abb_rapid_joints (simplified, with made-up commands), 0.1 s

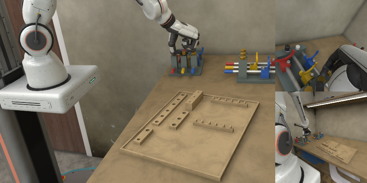R joints -36 21 119 69 9 -64, 502 408 95, -11 17 -98, 83 55 0, 5, tips 25 47 154, 25 83 157, 9 64 89, -14 60 80, -31 59 72. Torso joints 547. Base. Camera 798 -848 541, -36 83 -42, 93 34 -13
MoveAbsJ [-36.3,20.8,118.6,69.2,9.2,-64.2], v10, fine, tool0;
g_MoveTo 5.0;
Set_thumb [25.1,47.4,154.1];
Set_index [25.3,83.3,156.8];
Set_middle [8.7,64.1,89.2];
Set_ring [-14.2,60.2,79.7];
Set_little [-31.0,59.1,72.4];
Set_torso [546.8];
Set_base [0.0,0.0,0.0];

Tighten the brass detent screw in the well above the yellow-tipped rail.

MoveAbsJ [-34.3,21.8,116.9,66.5,16.3,-72.4], v150, fine, tool0;
g_MoveTo 5.5;
Set_thumb [24.1,46.4,154.1];
Set_index [25.3,84.3,156.8];
Set_middle [8.8,64.2,89.2];
Set_ring [-14.4,58.9,79.9];
Set_little [-30.4,59.1,72.4];
Set_base [0.2,0.0,0.0];
